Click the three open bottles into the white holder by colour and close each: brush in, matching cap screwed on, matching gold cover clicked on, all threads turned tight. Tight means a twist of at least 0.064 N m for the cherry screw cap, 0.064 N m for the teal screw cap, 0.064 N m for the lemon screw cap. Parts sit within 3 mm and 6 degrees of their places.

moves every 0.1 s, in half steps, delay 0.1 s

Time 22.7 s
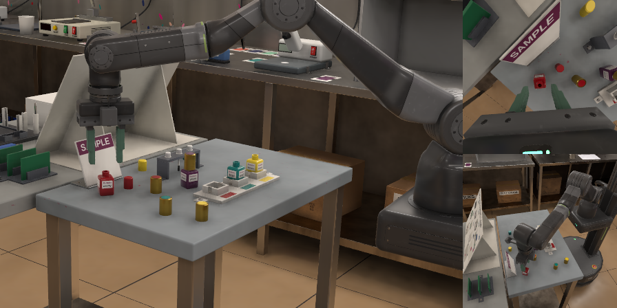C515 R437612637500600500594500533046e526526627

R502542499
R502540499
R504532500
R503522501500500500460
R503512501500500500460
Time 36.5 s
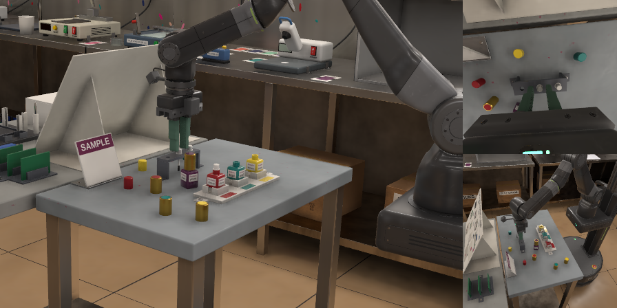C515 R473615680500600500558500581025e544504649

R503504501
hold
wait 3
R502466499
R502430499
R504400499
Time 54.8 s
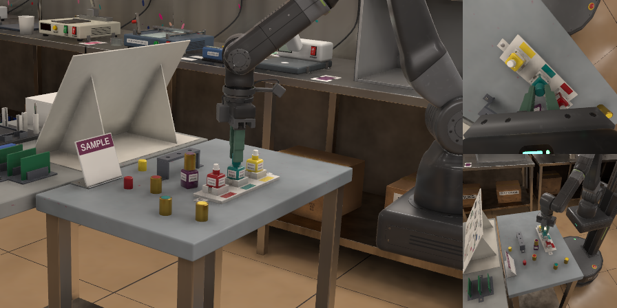C515 R506613656500600500514500401019e566487637

R501502502501614502500
R501502502501612502500
R501502502500612500500
R503502501500612500500
R503502501501612502500
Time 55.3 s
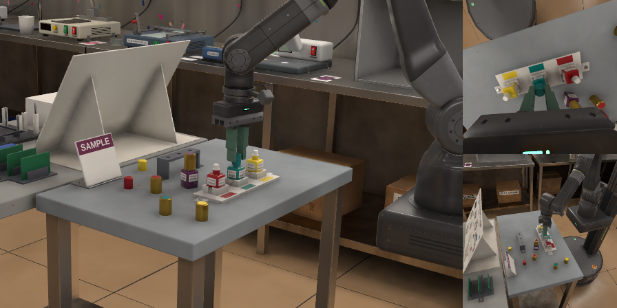C515 R506613657500600500421500438019e566487637

R502502499500612500500
R502502499500612500500
R502502499500612500500
R503502501500612500500
R503502501500614500500
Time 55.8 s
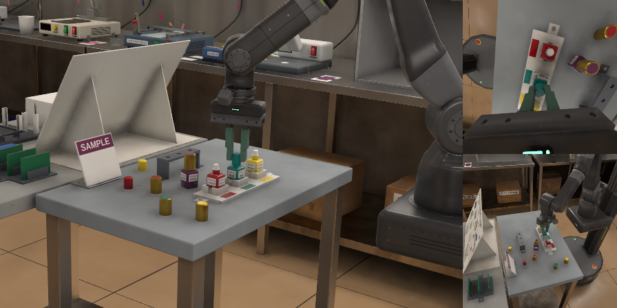C515 R506613656500600500407500537019e566487637

R502502499500612500500
R502502499500610500500
R502502499500602500510
R502502499500566500509
R502500499500526500500
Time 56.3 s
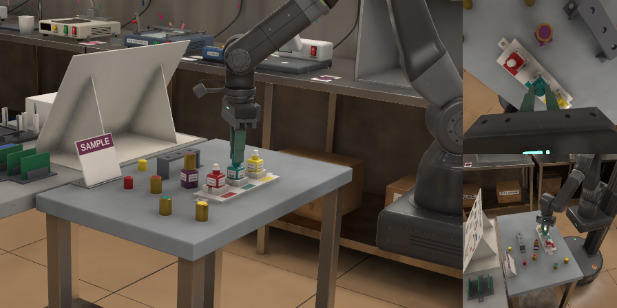C515 R506614656500600500479500598019e566487637

hold
hold
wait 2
R500500500501454502500
R500500500501408502500
R502498499500390500500
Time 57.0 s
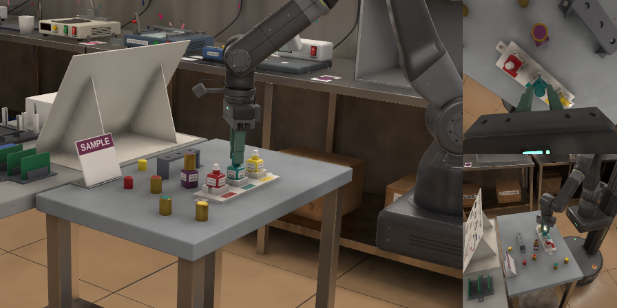C515 R506614656500600500471500596028e566487637

R503498501500388500500
R503498501500388500500
R503498501500388500500
R500498500500388500500
R500500500500388500500
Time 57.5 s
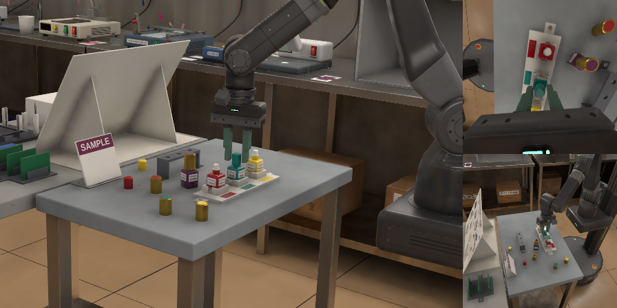C515 R506614656500600500403500524028e566487637

R502500499500388500500
R502498499500388500500
R503498501500388500500
R503498501500388500500
R503500501500390500500
